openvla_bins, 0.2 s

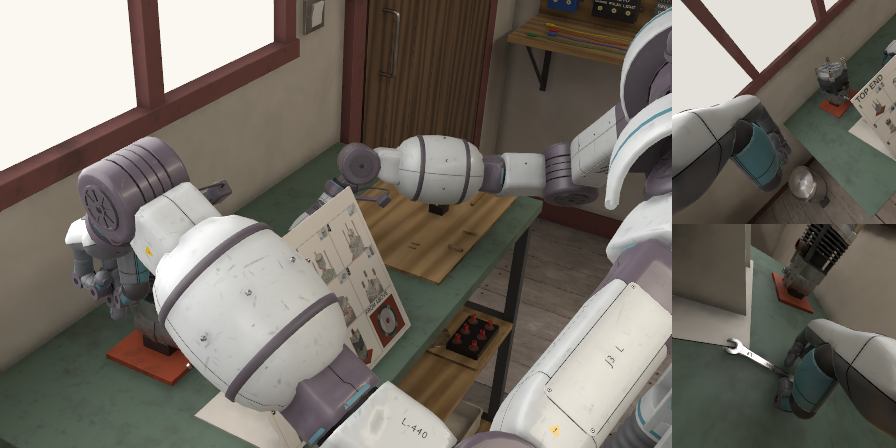R -53 103 1840, -6 87 49, -84 22 -50, 11, tips 24 36 133, 26 80 135, 9 54 93. L -265 103 1055, -3 86 51, 67 40 -63, 0, tips 29 -55 100, 26 -61 154, 8 -55 93. Base. Camera 1038, 3 -86 -51

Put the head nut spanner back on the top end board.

128 129 129 128 128 128 23 128 128 128 128 128 128 128 128 128 128 128 128 128 128 128 0 128 128 128 128 128 128 128 128 128 128 128 128
